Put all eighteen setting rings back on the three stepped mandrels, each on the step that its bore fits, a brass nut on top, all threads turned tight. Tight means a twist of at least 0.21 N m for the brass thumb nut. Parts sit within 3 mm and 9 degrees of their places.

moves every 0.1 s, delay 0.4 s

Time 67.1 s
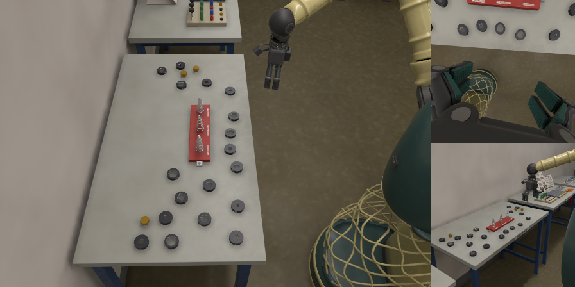C551 R558713507500600500520500598112e659620561

hold
B504500501
B513500503
R498501500 B524500507
B536500510
B547501513
B554501515
B559501515
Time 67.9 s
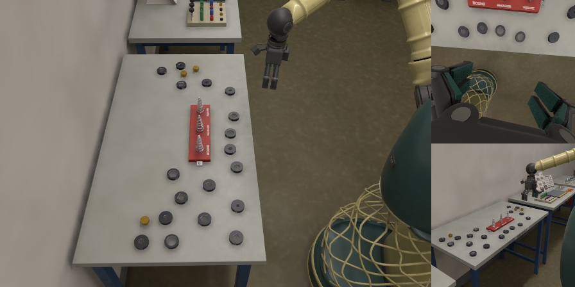C551 R552712507500600500519500598112e652620561

B563501516
B563501517
B560501517
B554501515
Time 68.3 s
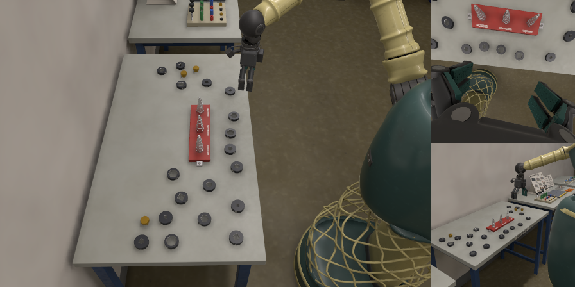C551 R526712504500600500515500599112e624620563

B547501512
B537500509
B525500506
B512500504
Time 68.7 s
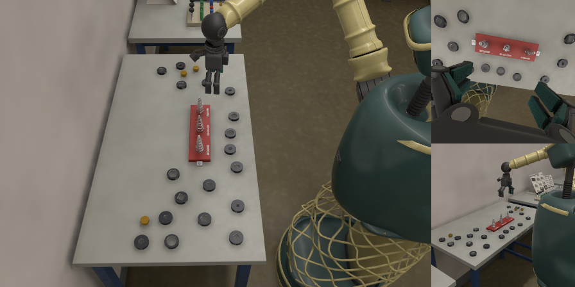C551 R496713500501600500510500600112e592620563

hold
hold
hold
hold
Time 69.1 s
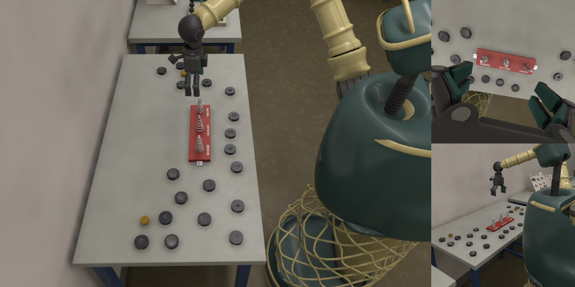C551 R483713498501600500508500600112e578620563

hold
hold
R501499499
hold
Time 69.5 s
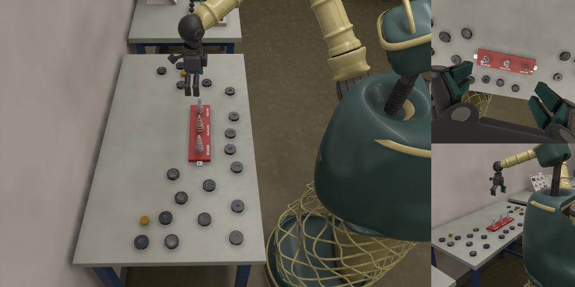C551 R484713498500600500508500600112e578620563

hold
R497508491500499500460
R493518481500498500460
R489529472500498500460
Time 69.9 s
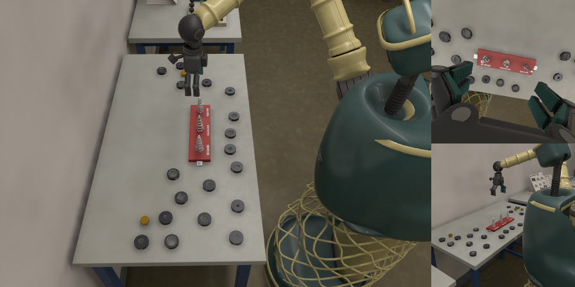C551 R484713498500600500508500600112e578620563

R486536466500497500477e466507479
R486538463499497500500e462510476
R486539463499497501500e462510474
R486538463500497501500e463510472
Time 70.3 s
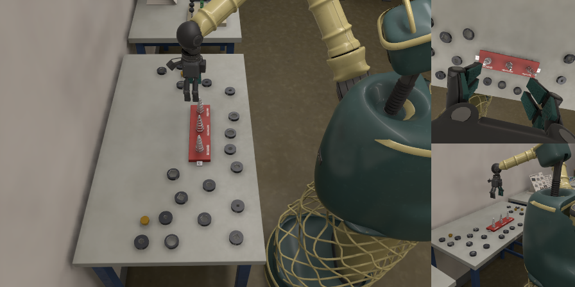C551 R481720491500600500506500600069e571620558

R486538462500497501500e463513470
R485538462499497501500
R485539463499496500500
R485538463499497500500
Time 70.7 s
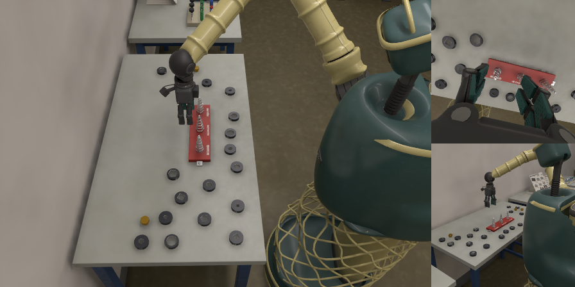C551 R475736476500600501501499600067e555625546

R486539463499497501500e467521468
R486539464499497501500e468524469
R487540466499497501500e470525470
R490535475e477521476
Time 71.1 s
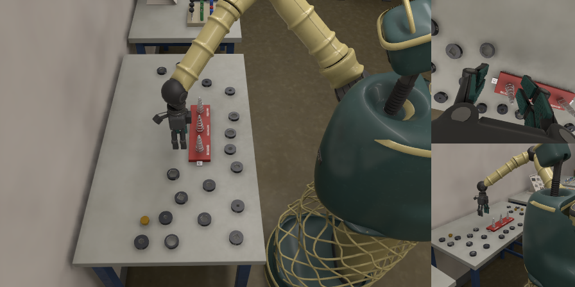C551 R469753460501600500496500600067e539632532

R494528484500499501500e484516484
R498514493e492508492
R500504498e498502498
Re501499501
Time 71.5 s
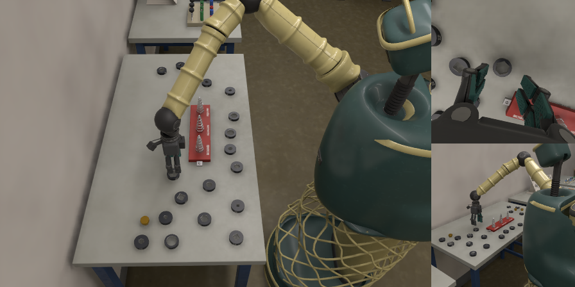C551 R463770446501600500492500600067e526642519

hold
hold
hold
R498508505
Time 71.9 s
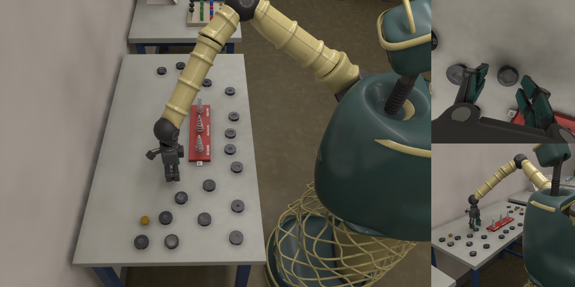C551 R463773445500600500492500600067e524644517

R496517509
R497521507
R499518503
R501510500
hold
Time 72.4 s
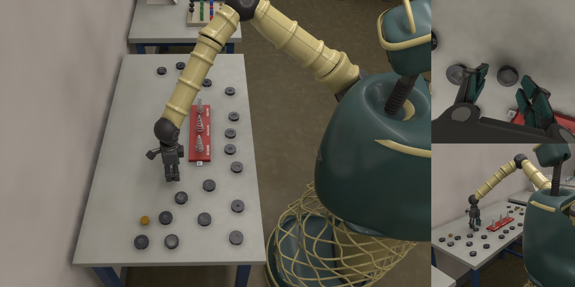C551 R462776446500600500492500600067e523646518

hold
hold
R500500499500500500460
R500500499500500500460
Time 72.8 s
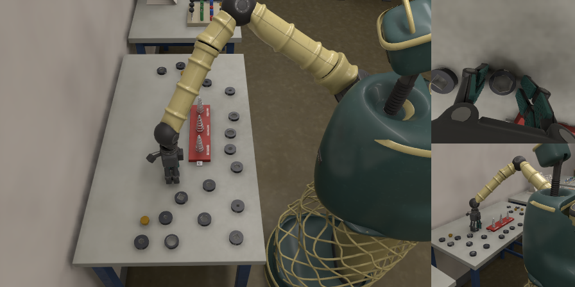C551 R461782447500600500492500600067e522648517

R500500500500500500460
R500500500500500500460
R500498501500500500490
R502488504500500500490
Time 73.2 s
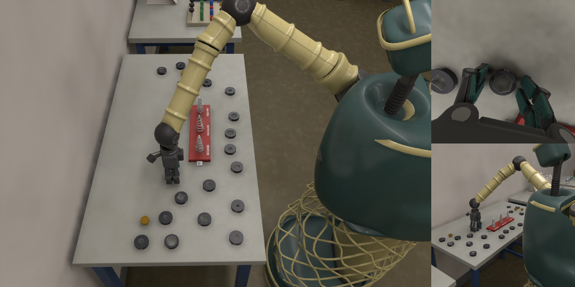C551 R461782447500600500492500600060e522648517

R505476510500500500490e513487516
R511467522e521481527
R516465534500501500500e527478535
R518467541500502500500e531477539
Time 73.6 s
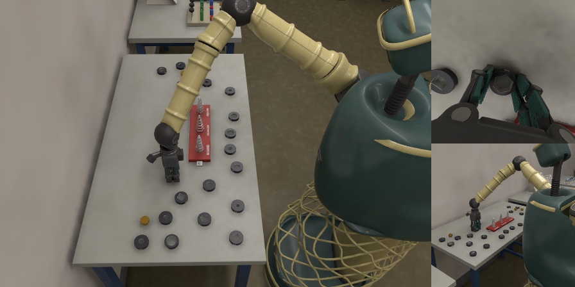C551 R461781448500600500492500600048e523647518

R520470543e533480539
R521472544500501499500e535483539
R521472545501502499500e537485538
R521472545e538487538
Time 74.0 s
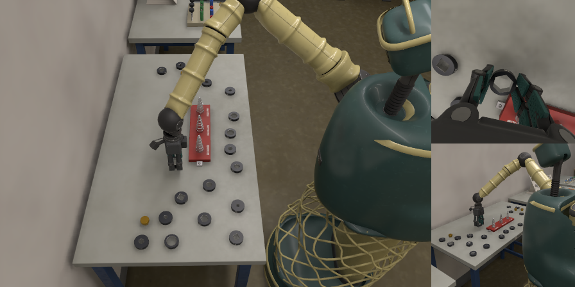C551 R467768459499600500493500600048e534637531

R521474545501502499500e539489537
R521478547e540492538
R521485547e538497536
R518497538e527501528
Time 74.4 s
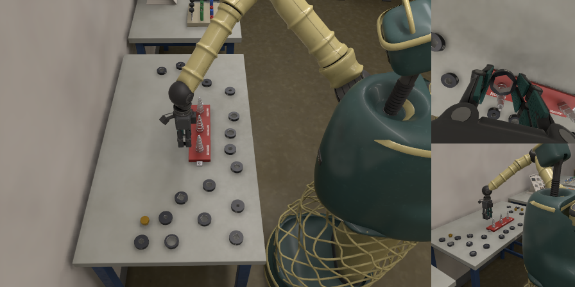C551 R476756477499600500495500600048e550631548

R512507526501501500500e515504517
R505508513e505502507
Re501501502
hold
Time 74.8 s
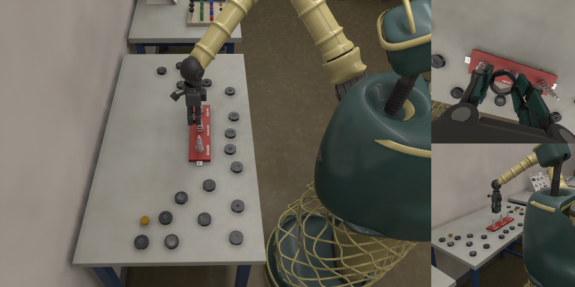C551 R485748497499600499497501600048e565629564

hold
R500511503
R501524505
R501534504
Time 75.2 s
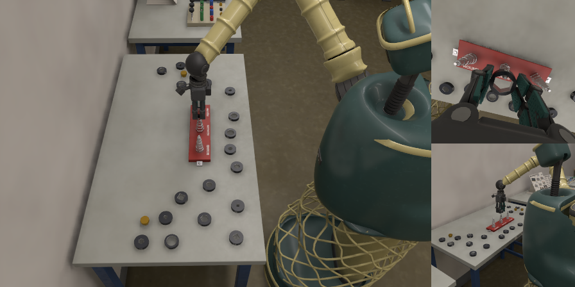C551 R487750502500600500497500600048e567630566

R500539501e481514497
R500539499500501500500e479516497
R501536499
R501525500
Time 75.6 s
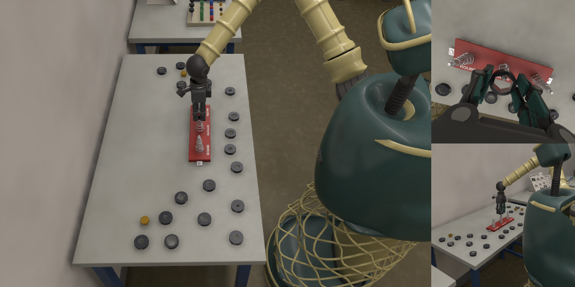C551 R487757503500600500497500600048e563633565

R501515499
R500510499
R501510500
hold
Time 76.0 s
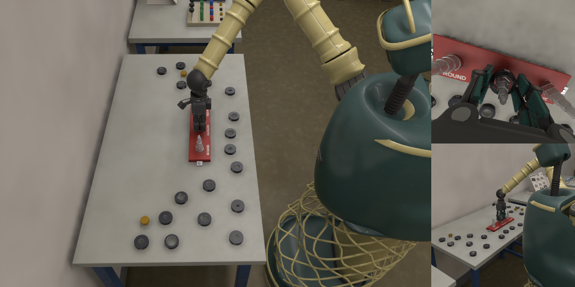C551 R487774503500600500498500600048e555638563

R502502500
hold
hold
R501502500499500499518
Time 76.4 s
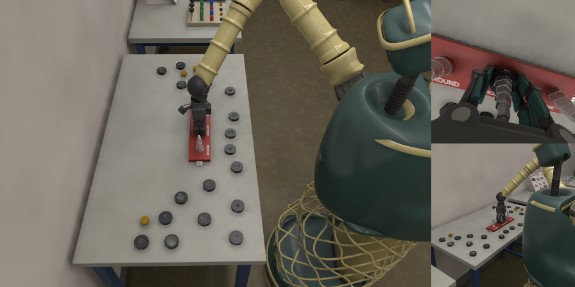C551 R487778503500600500498500600048e553639562

hold
R501502500500500500500
hold
R501494500
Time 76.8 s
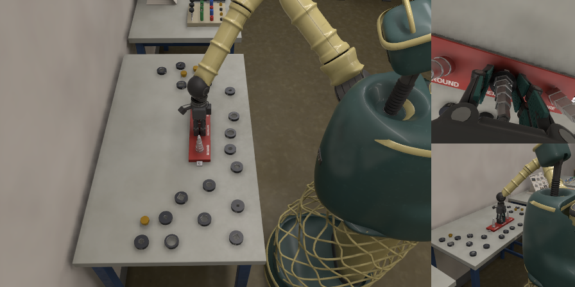C551 R487778503500600500498500600053e553639562

R501483500e511496506
R505471503e521490510
R514461508500501500500e532484514
R520456511500502500500e540481517
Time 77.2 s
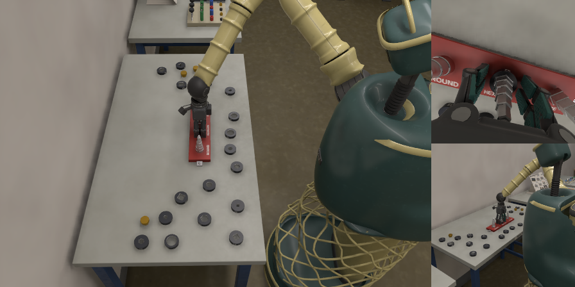C551 R487777503500600500498500600066e553639562

R523456513500503500500e543483518
R525464515500504499500e542486517
R529476517501505499500e539491517
R533488519501504499500
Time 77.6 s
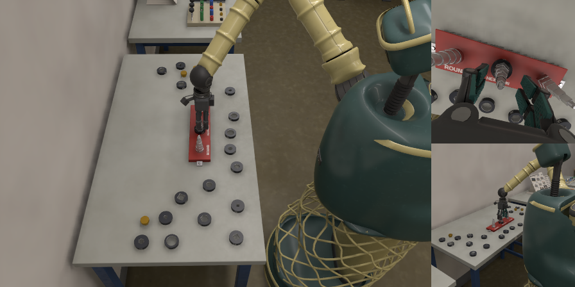C551 R493762506500600500500500600066e566633568

R538496522500504499500
R538508522500505499500
R532522519501504500500e520507515
R527533516501504500500e508510512
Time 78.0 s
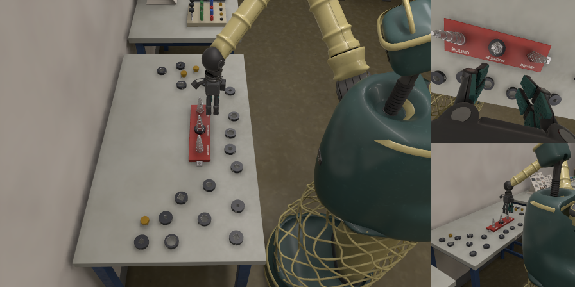C551 R505751513499600500506500600066e584629576

R525539515501504499500e502511510
R521537511500503499500
R513531506500502500500
R505520502
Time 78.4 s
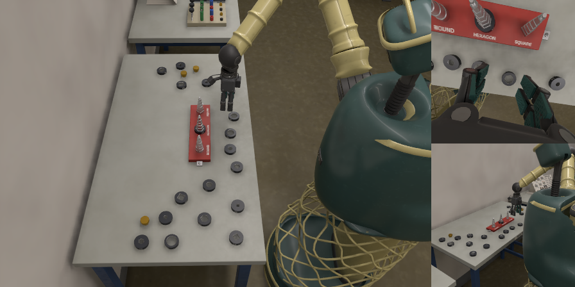C551 R519759522499600500512500599066e595632583

R502509500
hold
R500499499500501500500
hold
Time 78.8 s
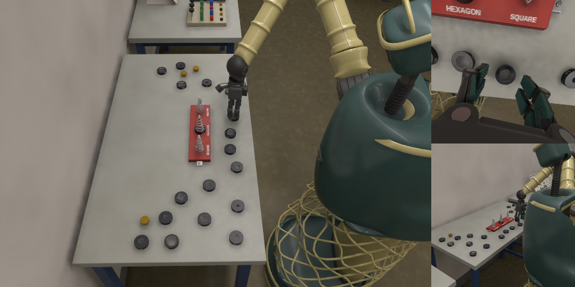C551 R525773525500600500515500599066e592635585

hold
R500510502e494506503
R500519505e488510503
R499521504e486509501
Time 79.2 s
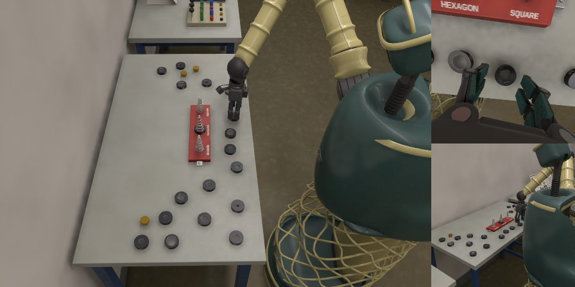C551 R525773525500600500516500599066e591635584

R499517501e488507499
R500509499e492504499
Re497501499
hold
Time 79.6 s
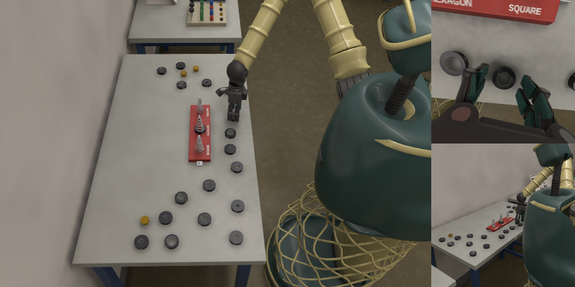C551 R525780526500600500516500599066e587638585

hold
R500500500500500500460
R500500500500500500460
R500500499500500500460
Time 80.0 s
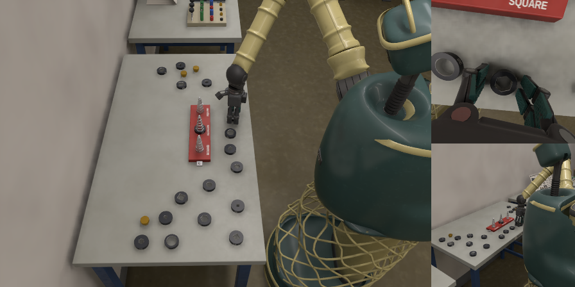C551 R525782526500600500516500599066e585639585

R500500499500500500460
R500500499500500500490
R500500500500500500490
R499493499500499500490
R495482497e509494499
